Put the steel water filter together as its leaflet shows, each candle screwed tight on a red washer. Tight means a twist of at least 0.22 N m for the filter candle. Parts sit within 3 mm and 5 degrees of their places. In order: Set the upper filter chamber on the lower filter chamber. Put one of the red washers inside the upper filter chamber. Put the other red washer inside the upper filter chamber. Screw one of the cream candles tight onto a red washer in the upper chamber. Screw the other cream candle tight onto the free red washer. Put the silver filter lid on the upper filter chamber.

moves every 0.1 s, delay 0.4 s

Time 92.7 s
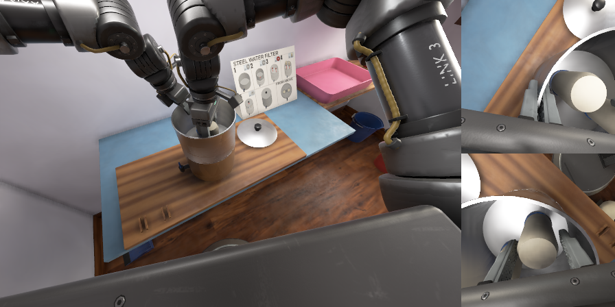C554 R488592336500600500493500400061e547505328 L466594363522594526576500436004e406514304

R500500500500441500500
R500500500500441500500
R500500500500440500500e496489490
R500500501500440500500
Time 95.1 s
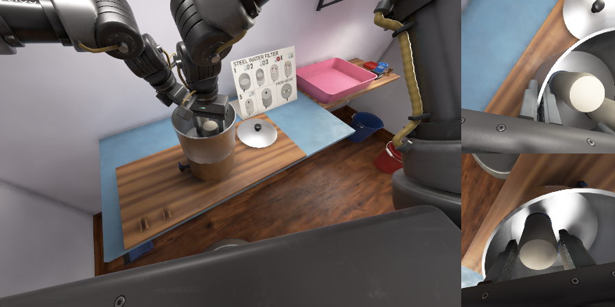C554 R488593336500600501401500517061e541490314 L466593364523594527577500436005e406514304

hold
hold
hold
hold
hold
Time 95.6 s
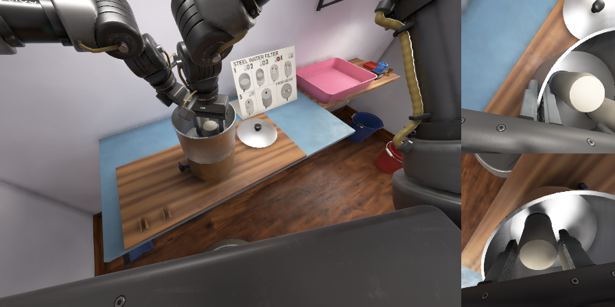C554 R488593336500600500401500517061e541490314 L466593364523594526577500436005e406514304

R500500501500509500500
R500500501500525500500
R500500500500541500500
R500500500500552501500
R500500500500557501500
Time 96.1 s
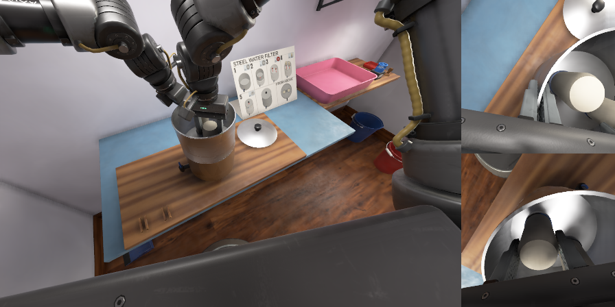C554 R488593336500600500402500517051e541490314 L466593364523594526577500436005e406514304

R501500500500560501500
R501500500500560501500
R501500499500560501500
R501500499500560501500
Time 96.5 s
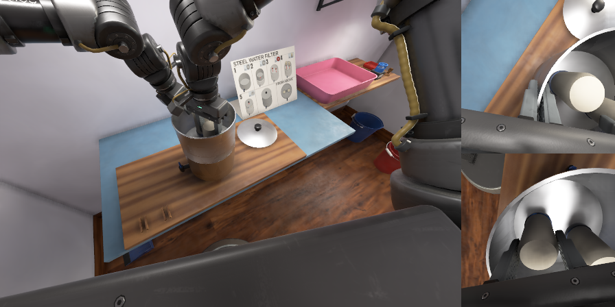C554 R488593336500600500428500569051e543493318 L466593364523594526577500436005e406514304

R500500499501559500500
R500500499500560500500e503509507
R503500500499562500500
R504501500496563500500
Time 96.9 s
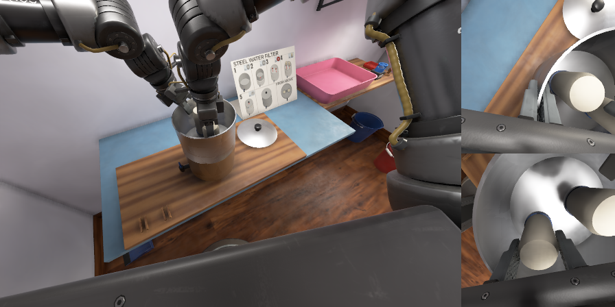C554 R488593336500600500503500600051e546498323 L466593363523594526576500435005e406514304

R504501500494563499500
R501501500498561500500
R501501500500559500500e502509506
R500501499500559500500
